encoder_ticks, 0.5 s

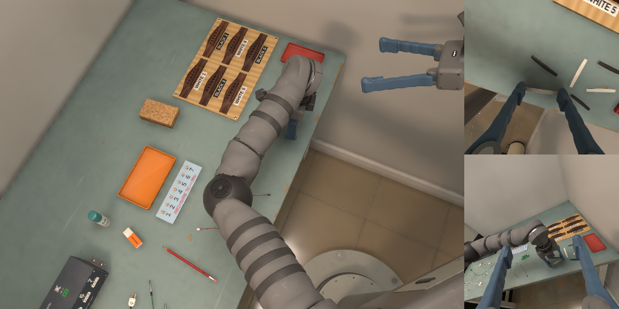R joints 54 59 -39 139 -136 64 30, 501 -107 364, 65 65 -39, 60 -75 -27, 124. L joints 73 12 -83 72 -140 106 78, 585 16 44, 0 0 -100, 79 -62 0, 66. Camera 182 309 1071, 36 -8 -93, -42 -91 -8
2664,2724,1602,3632,500,2781,2389,124,2882,2184,1100,2867,451,3260,2931,66

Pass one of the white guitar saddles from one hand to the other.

2615,2696,1615,3551,636,2682,2319,84,2852,2261,1212,2910,559,3213,2857,64
